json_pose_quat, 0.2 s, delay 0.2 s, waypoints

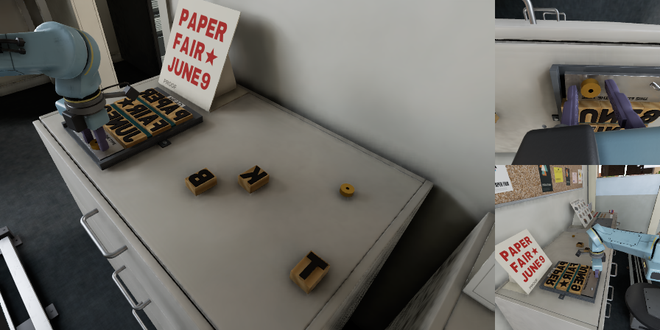R 444 298 35, 0 0 -100, -24 97 0, 38. Base. Camera 305 -266 434, 53 52 -67, 71 -70 2
{"arm": {"position": [0.444, 0.298, 0.035], "rotation": [0.000, 0.121, -0.993, 0.000], "gripper": 0.038}, "base": [0.000, 0.000, 0.000]}

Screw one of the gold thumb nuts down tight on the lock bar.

{"arm": {"position": [0.456, 0.308, 0.035], "rotation": [0.000, 0.558, -0.830, 0.000]}}
